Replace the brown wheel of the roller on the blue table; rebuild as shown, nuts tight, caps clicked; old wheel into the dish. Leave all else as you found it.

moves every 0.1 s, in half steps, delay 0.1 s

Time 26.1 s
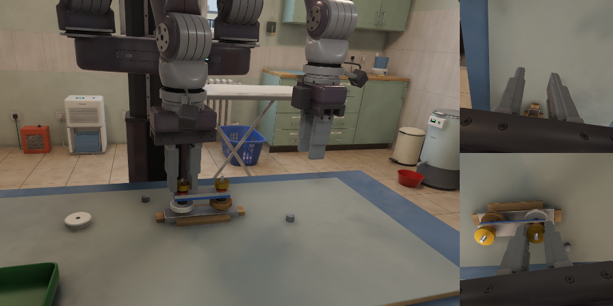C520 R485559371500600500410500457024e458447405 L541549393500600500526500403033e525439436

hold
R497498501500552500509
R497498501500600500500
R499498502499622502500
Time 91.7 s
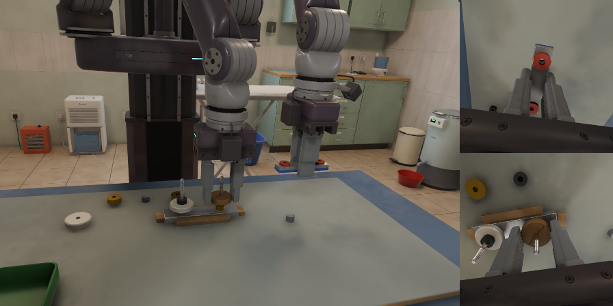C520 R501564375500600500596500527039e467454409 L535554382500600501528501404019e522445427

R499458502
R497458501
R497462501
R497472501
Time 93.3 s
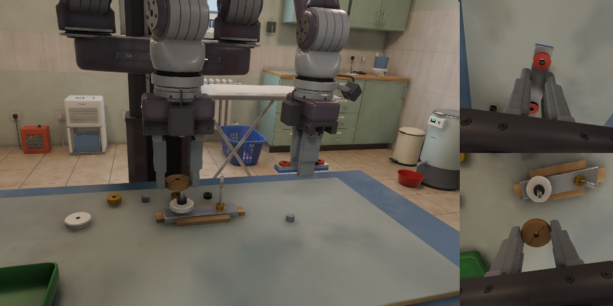C520 R480553355501600499596499527039e451448398 L535554381500600501528501404019e522445427

R413512419494500499500
R413514419
R413512419496500500500
R413512419496500500500
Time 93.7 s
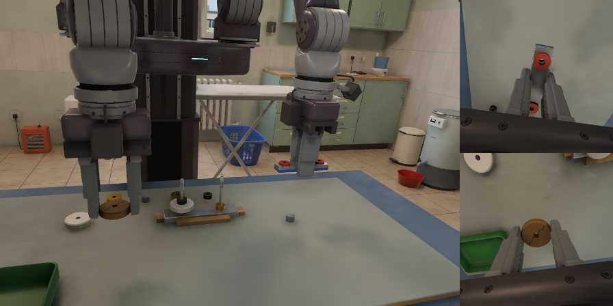C520 R462555338502600496596500527039e441455389 L535554382500600500528500404019e522445427

R414512420494500499500
R420516427
R442524447
R467530471
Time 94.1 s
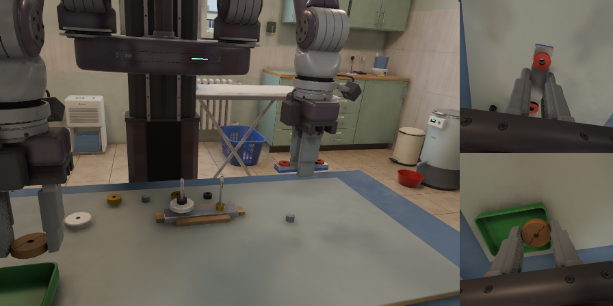C520 R445559322502600494596500527039e431466383 L535554382500600500528500404019e522445428

R486520487
hold
R501498503
R501498503498500499500
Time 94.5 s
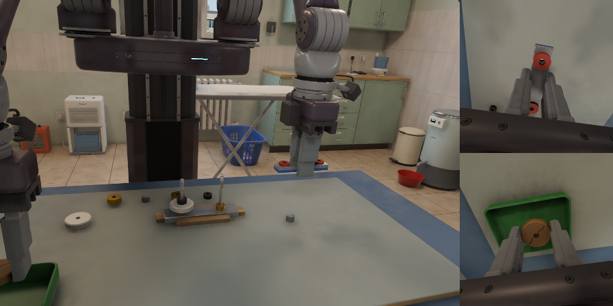C520 R442562319502600494596500527039e430469382 L535554382500600501528501404019e522445427

hold
hold
hold
hold
R500498504
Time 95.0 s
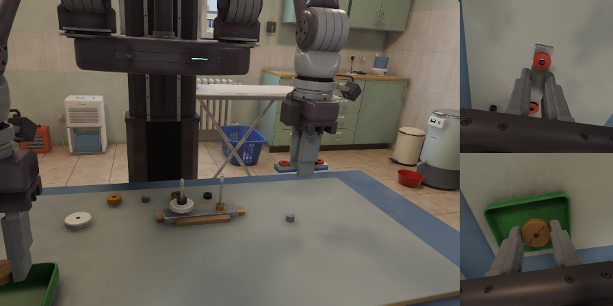C520 R442563319502600493596500527039e430469382 L535554382500600501528501404019e522445427

R502498505
hold
hold
hold
R496512500500502500500
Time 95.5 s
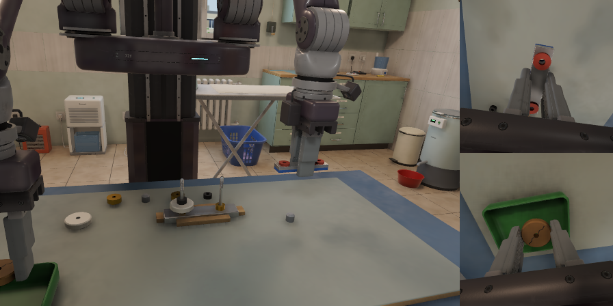C520 R442563319502600493596500527039e430469382 L535554382500600501528501404019e522445427

R494528499
R494536499
R496532500
R497522501
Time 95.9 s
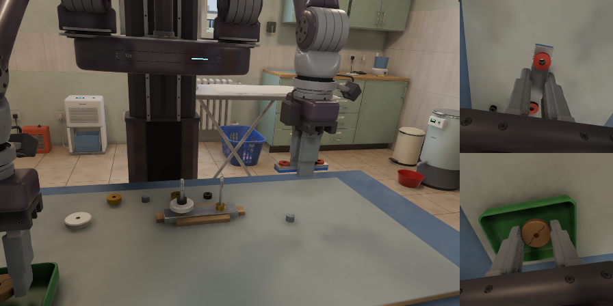C520 R441569319502600493596500526039e430476381 L535554382500600501528501404019e522445427

R498512504
R499504502
hold
hold
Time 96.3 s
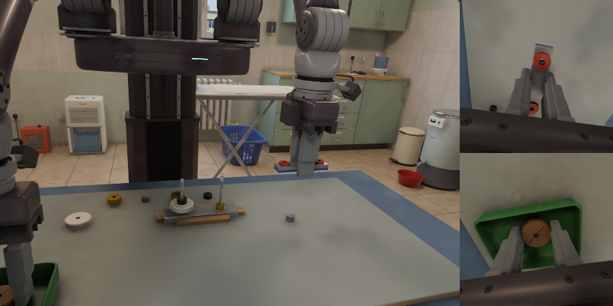C520 R441571319502600493596500526039e430478381 L535554382500600501528501404019e522445427

hold
R500498504500502500512
hold
R498498504500500500500
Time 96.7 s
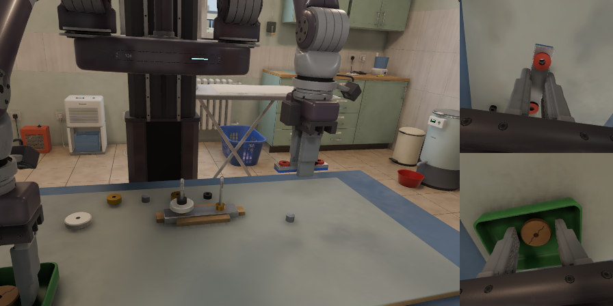C520 R441571319502600493597500525051e430478381 L535554382500600501528501404019e522445427

hold
R500486504
R501464507
R501442522
R501428548502500501500
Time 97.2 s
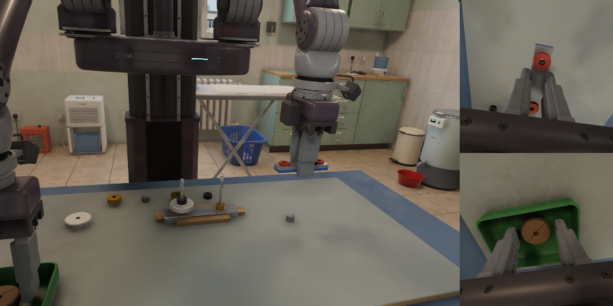C520 R441567320502600493597500526051e430470382 L535554381500600501528501404019e522445427

R502438577
R503468599506500501500 L501498503498500499500
R504496613 L499498502
R503510614508500501500
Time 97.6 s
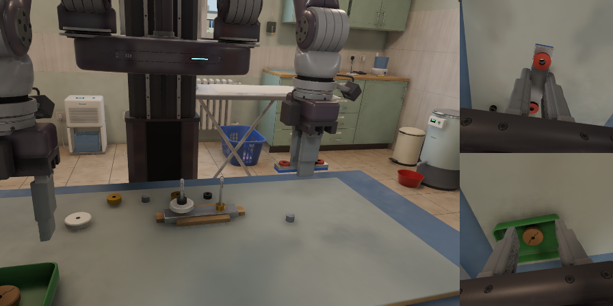C520 R442558336502600495597500526051e431450389 L535554382500600500528500404019e522445428

R504514613507498503500
R504514613507498503500
R503520595
R500528561504500500500
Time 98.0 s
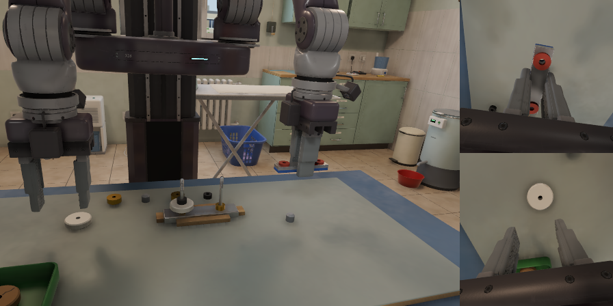C520 R443561359500600498596501526051e434444395 L535554382500600500528500404019e522445427

R500526530
R500514511
hold
hold
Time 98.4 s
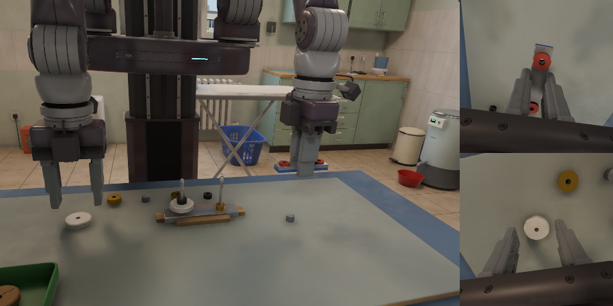C520 R443566364500600500596500526051e435446395 L535554381500600500528500404019e522445427

hold
R500514496
R503530488
R502534490
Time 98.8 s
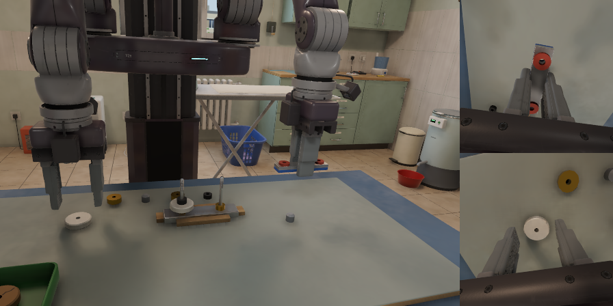C520 R444568363500600500596500526051e435449393 L535554382500600500528500404019e522445428

R500528496
R499516502
hold
hold
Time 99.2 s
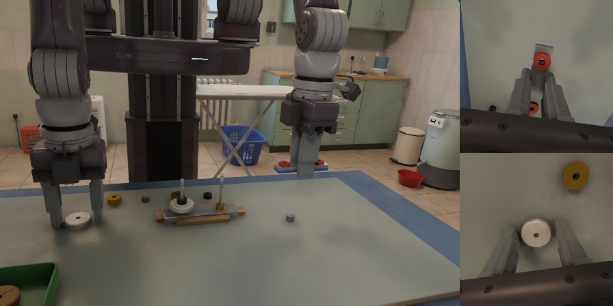C520 R444573362500600500596500526051e435453392 L535554381500600500528500404019e522445428

hold
hold
hold
R498498499
hold
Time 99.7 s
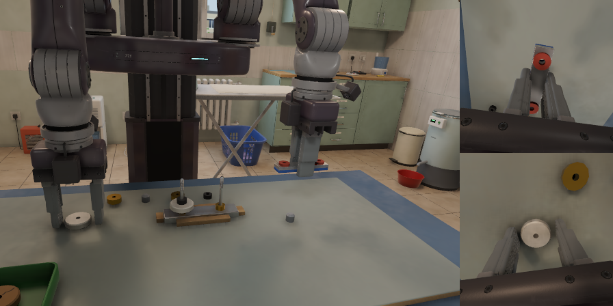C520 R444573362500600500596500526051e435453392 L535554382500600500528500404019e522445427

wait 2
R499498502500500500460
R499498502500500500460
R499498502500500500460
hold
R499498502500500500460
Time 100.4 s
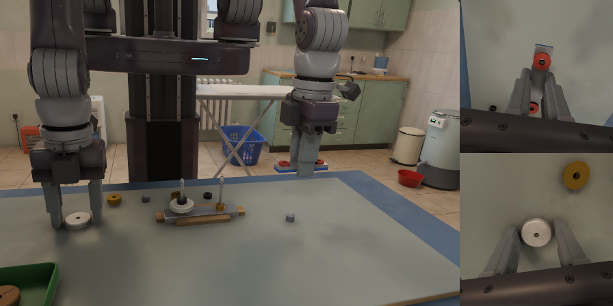C520 R444573362500600500596500526039e435453392 L535554382500600500528500404019e522445428

R499498502500500500490
R502486501500500500490
R504462502500500500490
R516436504
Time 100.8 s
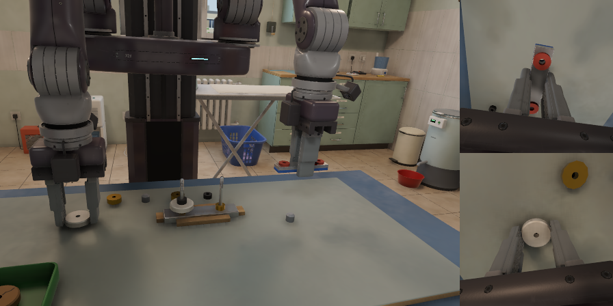C520 R444569362500600500596500526039e435450393 L535554381500600500528500404019e522445428

R535416509
R562418513
R586436517
R602462520
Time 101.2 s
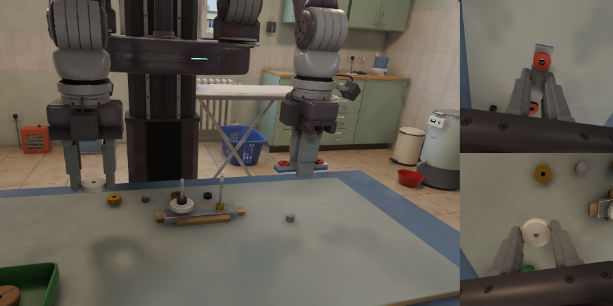C520 R456554364500600499596500526039e441439400 L535554382500600500528500404019e522445427

R611478519
R615486521
R616488523
R614488523
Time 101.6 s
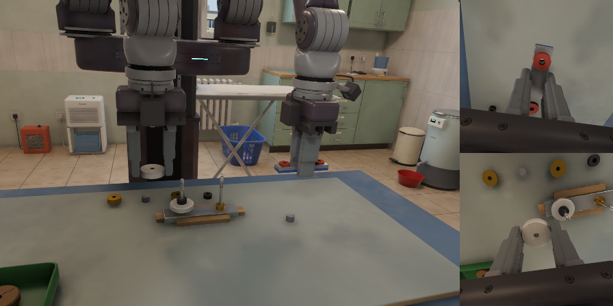C520 R479550368499600500596500526039e454440405 L535554381500600500528500404019e522445427

R610488523
R596490519
R574494516
R545496511
